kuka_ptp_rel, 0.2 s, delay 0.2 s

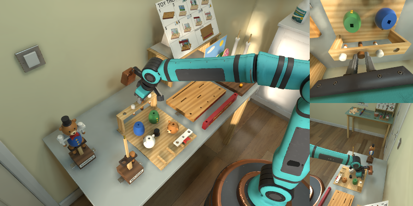R joints -27 4 105 -5 51 14, 689 306 121, 33 9 -94, -28 96 0, 21. Camera 69 709 875, 54 -42 -73, -62 -79 0

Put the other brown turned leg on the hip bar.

PTP_REL {A1 0.01, A2 -0.46, A3 -2.37, A4 0.16, A5 2.83, A6 -0.29}
GRIP(0.0)
